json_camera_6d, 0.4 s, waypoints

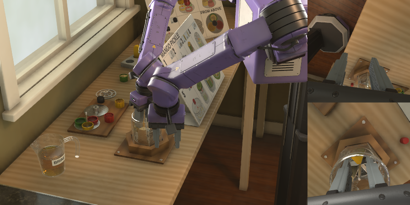R -33 63 1661, -7 82 57, 76 -33 56, 32. L 38 109 1411, 4 75 66, -100 -2 8, 46. Base. Camera 944, -3 -88 -48
{"right": {"position": [-0.033, 0.063, 1.661], "rotation": [-0.648, -0.472, 0.598, 0.759, -0.327, 0.563], "gripper": 0.032}, "left": {"position": [0.038, 0.109, 1.411], "rotation": [-0.072, 0.659, -0.749, -0.997, -0.020, 0.078], "gripper": 0.046}, "base": [0.000, 0.000, 0.000]}

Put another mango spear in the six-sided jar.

{"right": {"position": [-0.023, 0.025, 1.626], "rotation": [-0.648, -0.472, 0.598, 0.758, -0.327, 0.564], "gripper": 0.032}, "left": {"position": [0.038, 0.109, 1.411], "rotation": [-0.072, 0.658, -0.749, -0.997, -0.020, 0.078], "gripper": 0.046}, "base": [0.000, 0.000, 0.000]}
